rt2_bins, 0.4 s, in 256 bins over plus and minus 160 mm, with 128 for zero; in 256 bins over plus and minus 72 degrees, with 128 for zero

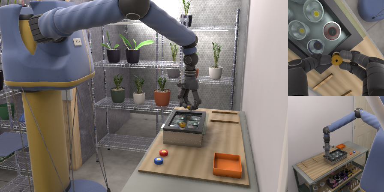R 802 -97 109, 0 0 -100, -65 76 0, 17, tips 0 -22 158, 15 18 159, -15 18 159. Base. Camera 870 -1510 551, -21 94 -26, 98 22 -1

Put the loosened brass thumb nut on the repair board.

0 128 128 128 128 129 204 251 128 128 128 128 128 128 128 128 128 128 128 128
